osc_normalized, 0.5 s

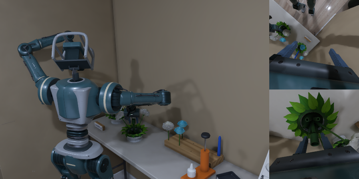R 437 -161 143, 39 9 -92, -23 97 0, 44. L 339 241 575, 0 0 -100, 0 100 0, 110. Base. Camera -1234 -926 1037, 86 38 -33, 39 -92 -5

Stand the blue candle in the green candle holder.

[-0.005, -0.038, 0.288, 0.003, 0.003, -0.020, 0.20, 0.000, 0.000, 0.000, 0.000, 0.000, 0.000, -1.00, 0.000, 0.000, 0.000]
